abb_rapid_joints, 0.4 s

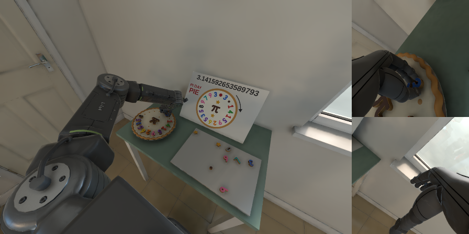R joints 140 67 -126 109 87 -66 41, 522 -318 328, 0 0 -100, 100 0 0, 81, tips 13 -10 103, 18 89 104, 3 90 105, -11 90 102, -24 88 86. L joints 92 49 -120 79 60 -75 117, 571 421 54, 0 0 -100, -25 -97 0, 14, tips 12 -25 105, 20 -51 106, 6 -53 105, -9 -34 51, -18 -34 46. Torso joints 714. Base. Camera 122 47 588, 59 41 -69, 57 -82 0
T_ROB_R: MoveAbsJ [140.3,66.8,-126.4,109.2,86.9,-65.5,41.4], vmax, fine, tool0;
T_ROB_R: g_MoveTo 80.6;
T_ROB_R: Set_thumb [12.5,-10.4,103.3];
T_ROB_R: Set_index [17.7,89.0,104.3];
T_ROB_R: Set_middle [3.3,89.6,105.3];
T_ROB_R: Set_ring [-10.5,89.9,102.2];
T_ROB_R: Set_little [-23.7,87.8,85.8];
T_ROB_L: MoveAbsJ [91.7,49.1,-120.1,79.2,59.9,-75.3,117.4], vmax, fine, tool0;
T_ROB_L: g_MoveTo 13.9;
T_ROB_L: Set_thumb [12.4,-25.3,104.8];
T_ROB_L: Set_index [20.4,-50.9,105.9];
T_ROB_L: Set_middle [5.6,-52.9,105.0];
T_ROB_L: Set_ring [-8.5,-34.5,50.9];
T_ROB_L: Set_little [-17.9,-34.1,46.1];
Set_torso [713.8];
Set_base [0.0,0.0,0.0];

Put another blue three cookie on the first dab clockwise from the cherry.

T_ROB_L: MoveAbsJ [92.1,49.3,-120.0,79.5,60.0,-75.8,117.2], vmax, fine, tool0;
T_ROB_L: g_MoveTo 21.1;
T_ROB_L: Set_thumb [12.4,-21.5,104.9];
T_ROB_L: Set_index [20.4,-55.8,106.1];
T_ROB_L: Set_middle [5.6,-56.0,105.3];
T_ROB_L: Set_ring [-8.8,-34.8,50.5];
T_ROB_L: Set_little [-17.5,-34.1,46.3];
Set_base [-0.1,0.1,0.0];
